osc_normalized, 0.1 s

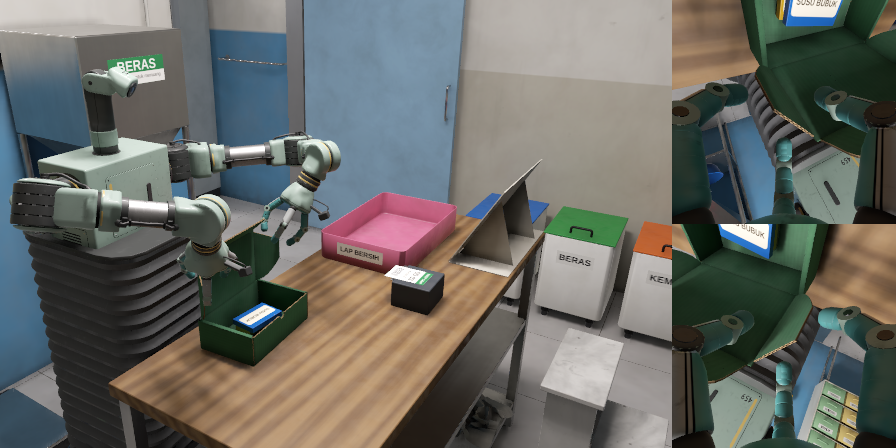R 445 -129 1059, -39 38 -84, -42 -88 -21, 66, tips 0 -40 147, 39 21 146, -34 20 146. L 432 162 1058, -36 -41 -84, 49 -85 21, 67, tips 0 40 147, 39 -23 146, -34 -20 146. Base. Camera 1236 -998 1664, -44 81 -38, 88 48 1

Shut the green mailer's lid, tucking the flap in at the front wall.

[0.011, -0.036, 0.027, 0.013, 0.067, -0.058, 0.10, 0.000, 0.000, 0.000, -0.007, -0.002, 0.003, 0.000, 0.000, 0.000, 0.009, 0.040, 0.027, -0.023, 0.060, 0.057, 0.09, 0.000, 0.000, 0.000, 0.000, 0.000, 0.000, 0.000, 0.000, 0.000, 0.000, 0.000, 0.000]
